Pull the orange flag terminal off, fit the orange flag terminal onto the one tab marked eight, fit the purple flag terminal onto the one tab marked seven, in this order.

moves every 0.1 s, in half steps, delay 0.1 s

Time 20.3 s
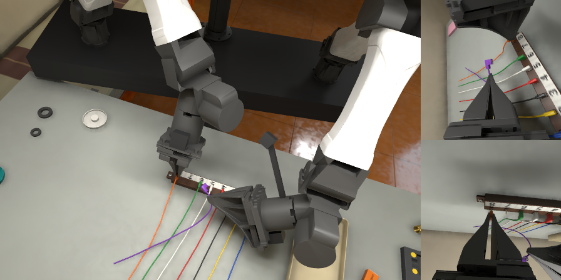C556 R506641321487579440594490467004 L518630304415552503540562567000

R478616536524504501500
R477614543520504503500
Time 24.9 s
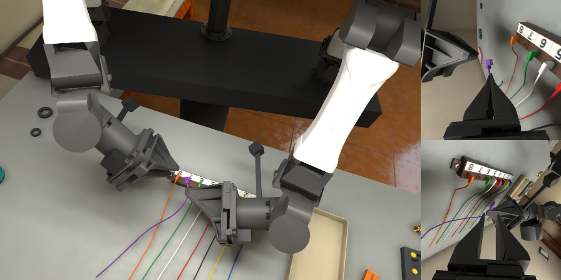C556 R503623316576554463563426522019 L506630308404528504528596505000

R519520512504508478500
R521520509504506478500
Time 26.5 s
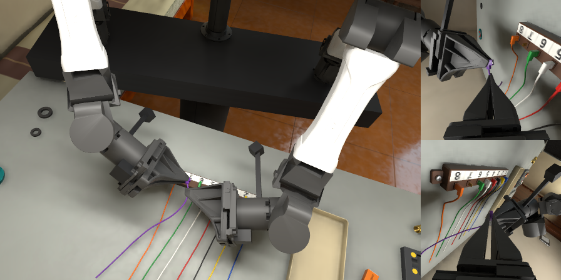C556 R509627315581542458552416517004 L506630308404528504528596505000

L498504503500504500520
hold
hold
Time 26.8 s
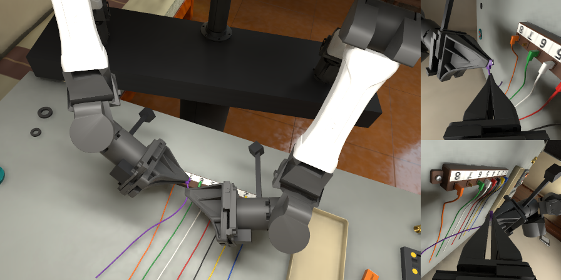C556 R509627315581542458552416517004 L506630308404527504527596505004

hold
R502498497 L504498501502500501500
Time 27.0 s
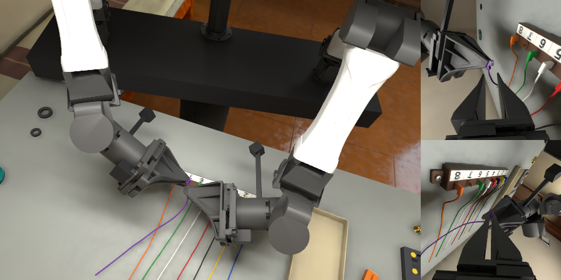C556 R509627315581542458552416517004 L506630308404528505528596504020

R502494497499500502500 L518488496507496500500
R504494501499502504500 L532480497514492501500
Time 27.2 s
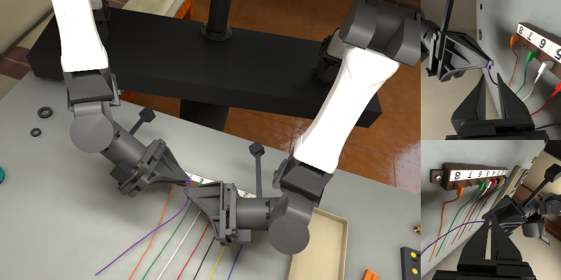C556 R509627315581542458552416517004 L507630308404528504528596505020

R500498503497506510500 L551474496523488500500
R502498504495512519500 L559468495527486498500
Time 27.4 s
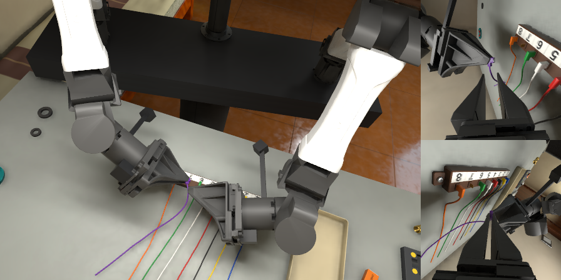C556 R509627315580543458553417516004 L509630307404528504529595509020

R502500507498518526500 L560464493527488498500
R504500505501522531500 L556462495527488501500
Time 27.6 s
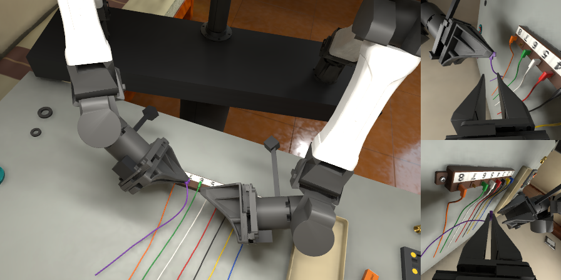C556 R509628315574549453560421514004 L516627307405530501529593522020

R503498502501524531500 L554466498529488502500
R503498502500524533500 L554468501529486502500
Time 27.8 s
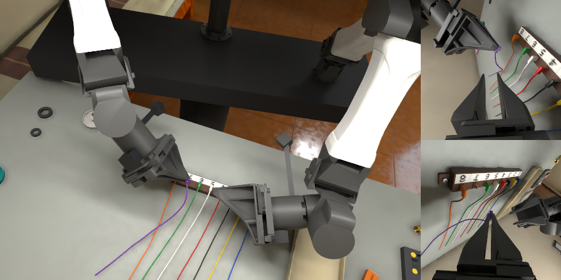C556 R509628316564556448569428508004 L521625306404530500528591531020

R504496501500524533500 L554468498529486502500
R504494498499522527500 L548470499526488502500
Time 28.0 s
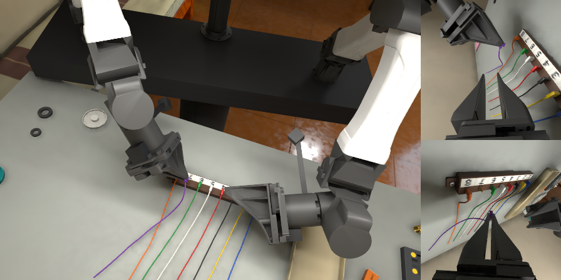C556 R509629316556562445576435503004 L525623306405530498527588539020

R502496497499518522500 L536474500520490503500
R503500500500514520500 L530478500518492503500
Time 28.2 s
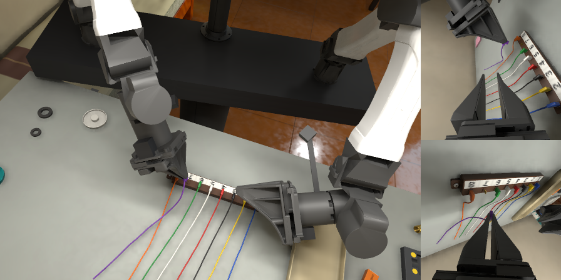C556 R509631317542569441583445495004 L531621305405530496524584549020

R504502501501512518500 L527480501515494504500
R506502502503514520500 L527478498515494504500
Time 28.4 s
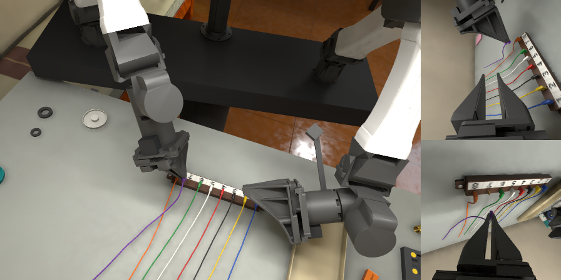C556 R509632317535572440587451491004 L533620305405529495522581554020

R503506502503518525500 L524476495515494504500
R502512507503522532500 L518478493510496503500
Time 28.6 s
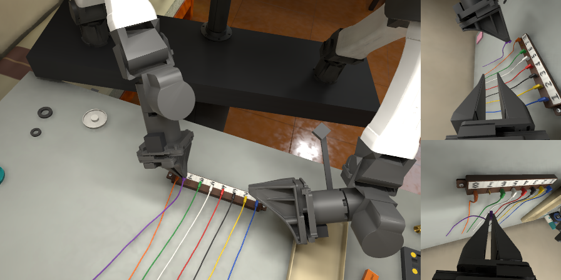C556 R509631317527575439589457487004 L536619305404529495521578559020

R501518508503524535500 L509482494505498504500
R500518510503522535500
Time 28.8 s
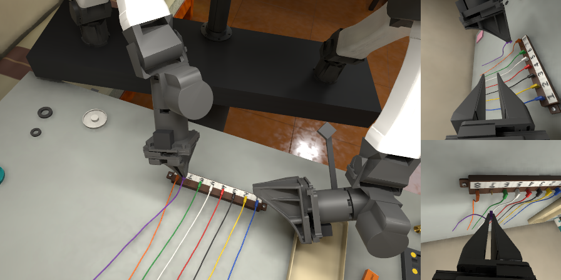C556 R509632318514577438592467479004 L537618305404529495520576562020

R500516507503520532500
R504514505503516525500
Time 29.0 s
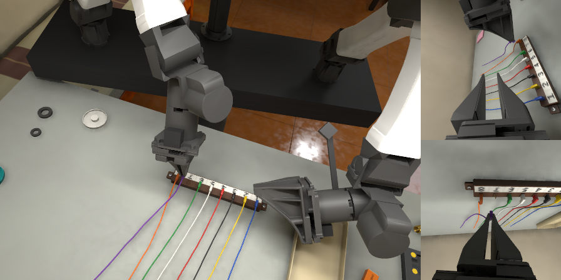C556 R509634319503579438593476474004 L537618305404529495519576563020

R510516500503510520500
R513516500
